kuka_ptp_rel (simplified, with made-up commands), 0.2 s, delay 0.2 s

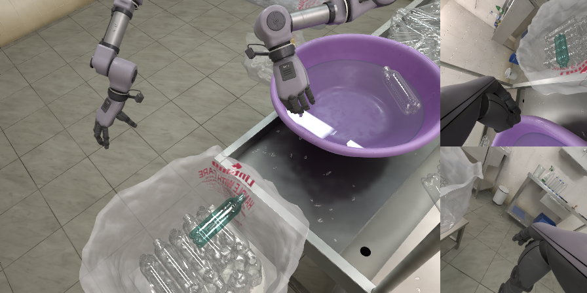R joints 53 -19 4 139 28 -136, 621 47 112, 0 0 -100, 100 0 0, 96, tips 15 -12 123, 26 105 124, 5 106 125, -16 106 122, -40 102 103. L joints -33 43 131 -6 -97 63, 260 492 287, -29 25 -92, -69 -73 2, 0, tips 15 -41 124, 21 -51 125, 5 -50 125, -11 -51 122, -29 -53 110. Torso joints 538. Camera 753 867 936, -33 -52 -79, -75 65 -11

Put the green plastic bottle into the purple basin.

R: PTP_REL {A1 -0.07, A2 -0.05, A3 0.10, A4 -0.01, A5 0.05, A6 0.00}
L: PTP_REL {A1 5.95, A2 -4.26, A3 -4.93, A4 -1.03, A5 1.07, A6 1.46}
L: GRIP(48.5)
L: SET_thumb({thumb_x -0.4, thumb_y 30.7, thumb_z 2.1})
L: SET_index({index_x 2.1, index_y -28.2, index_z 2.0})
L: SET_middle({middle_x 0.0, middle_y -27.3, middle_z 0.7})
L: SET_ring({ring_x -1.9, ring_y -28.1, ring_z 0.3})
L: SET_little({little_x -4.6, little_y -24.1, little_z 0.3})
